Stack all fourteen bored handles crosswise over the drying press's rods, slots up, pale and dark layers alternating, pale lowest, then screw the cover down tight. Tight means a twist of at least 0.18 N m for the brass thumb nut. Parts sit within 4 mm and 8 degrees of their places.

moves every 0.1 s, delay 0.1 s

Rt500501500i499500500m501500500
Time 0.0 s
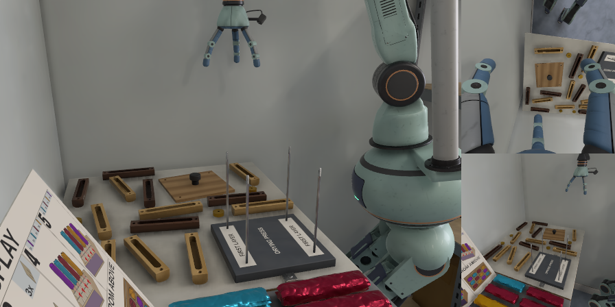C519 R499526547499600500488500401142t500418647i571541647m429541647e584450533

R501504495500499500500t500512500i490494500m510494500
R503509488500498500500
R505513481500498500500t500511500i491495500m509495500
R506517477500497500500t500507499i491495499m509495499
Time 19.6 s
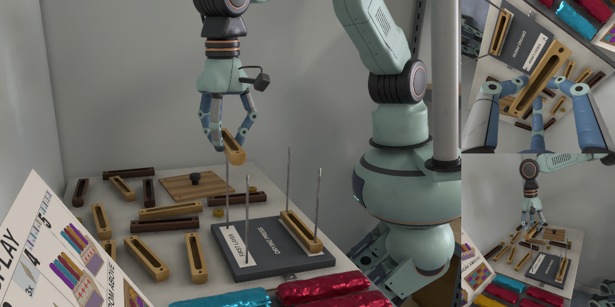C519 R497553427500600501404501471033t500474647i518513647m478512646e557475488

hold
hold
hold
R505501502498499500500
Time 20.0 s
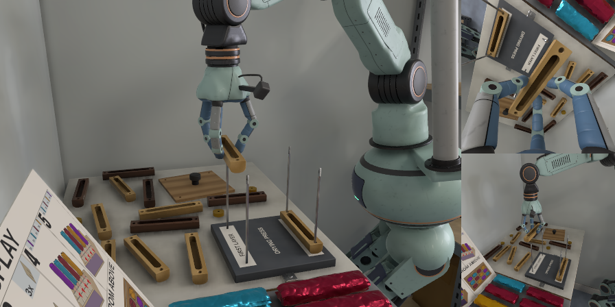C519 R497555427500600500404500472033t500474647i518513647m478512646e557476488

R509503503497498500500
R510503503498497501500
R508503502498498501500
R504502501499499500500
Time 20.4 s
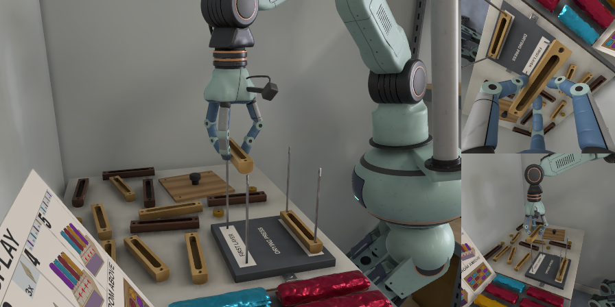C519 R500556428500600497405499469033t500474647i518513647m478512646e559472490

R501503501
R500505500
R500506500
R500506500
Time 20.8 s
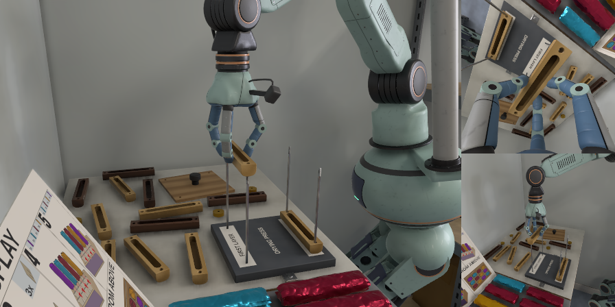C519 R501557428500600496405499468033t500474647i518513647m478512646e559472491

R500509500
R500516500
R500523500
R500533500
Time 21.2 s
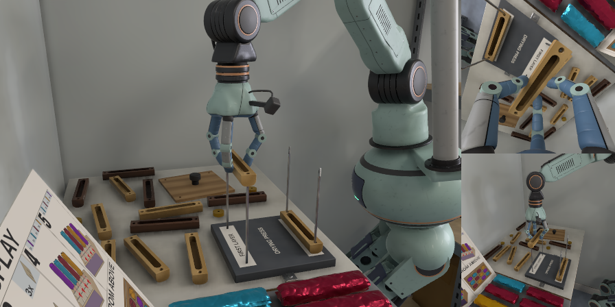C519 R501564428500600497405499468033t500474647i518513647m478512646e558473490

R501542500
R501547501
R500547501
R500547500
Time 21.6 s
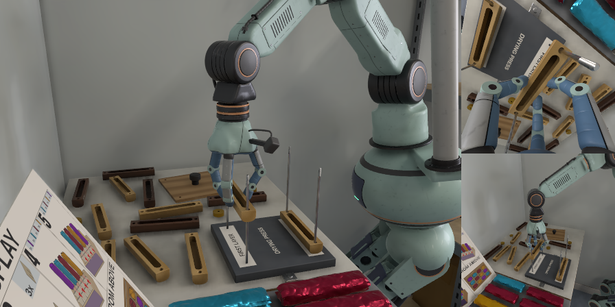C519 R501582428500600497405499468033t500474647i518513647m478512646e555478487

R500544500
R500535500
R501525500
R501514501
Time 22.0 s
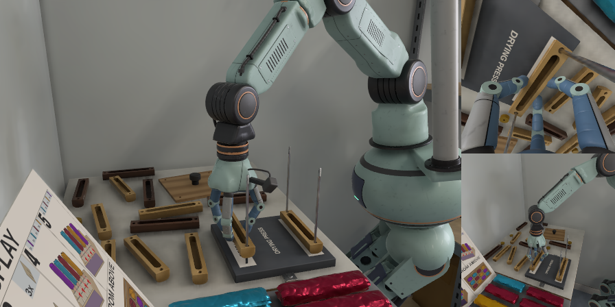C519 R501599428500600497405499468033t500474647i518513647m478512646e550486483

R500506500
R500502500
Rt500504500i504499500m501501501
Rt500507500i507498500m502501502
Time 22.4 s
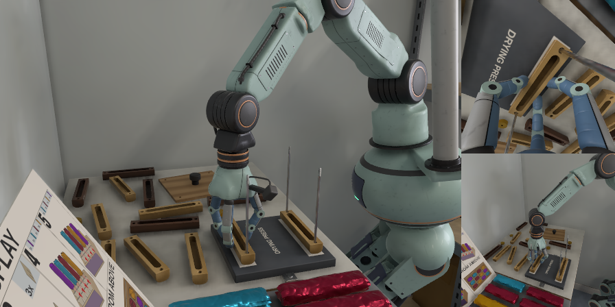C519 R501602428500600497405499468033t500474647i518513647m478512646e549488482

Rt500511499i509497499m503501502
Rt500509499i506497499
Rt500502499i499498500m500499499
Rt500497499i496499500m498499498
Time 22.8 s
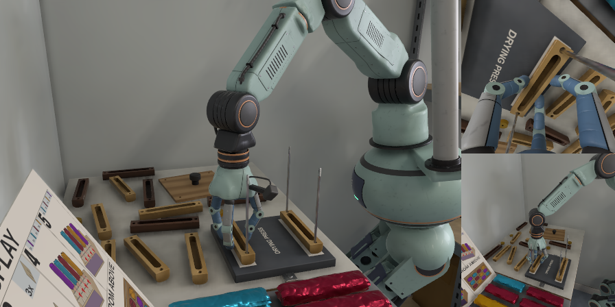C519 R501602428500600497405499468037t500475648i524516646m479515648e549488482

Rt500495498i498500500m496500498
R500498500t500494499i501501500m494501499
R500486500t500489499i510504500m490504500
R500471500t500493500i509503500m493503500
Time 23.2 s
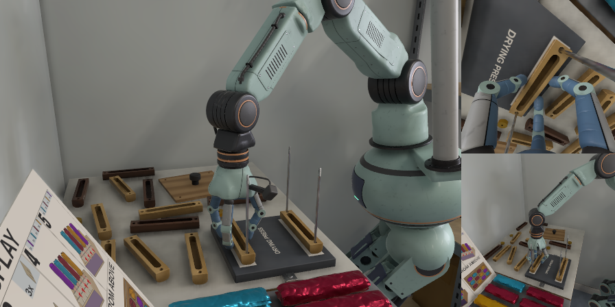C519 R501602428500600497405499468040t500471647i522516647m476515646e549488482

R500457500i507502500
R500449500i502500500
R500445500500498500500t500501500
R500445501500495500500
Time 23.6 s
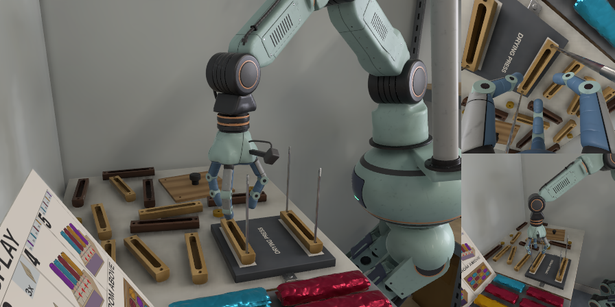C519 R501582428499600496405498468056t500464647i531518647m469518646e553480486

R500447509501486500500
R500453520501478500500
R501466536501474500500
R503483548501473500500
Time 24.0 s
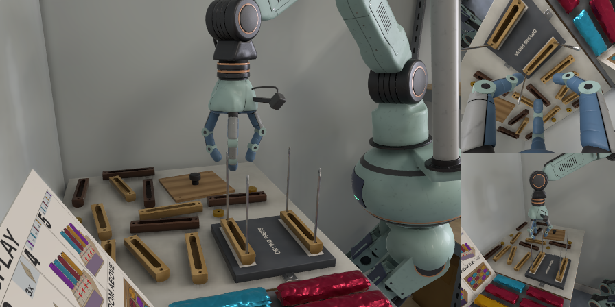C519 R501560434500600497416498446055t500464647i530518647m469518646e559470493

R503497554501473500500
R503507554501474500500
R503512554501473500500
R503515553501473500500
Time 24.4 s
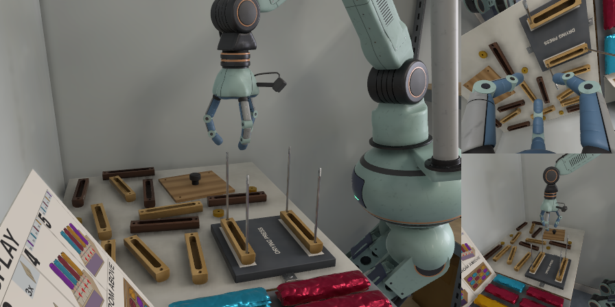C519 R502559458500600497444498417055t500464647i530518647m469518646e564462506

R503521551501473500500
R502527547501474500500
R502536540501473500500
R502543531501473500500
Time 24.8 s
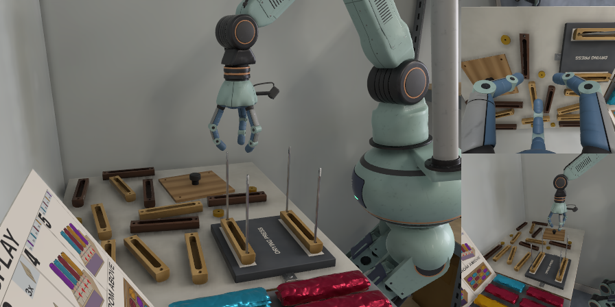C519 R502570479500600498481498402055t500464647i530518647m469518646e566459514

R501549518501474501500
R501550508501476501500
R501541503501483500500
R500528501501490500500
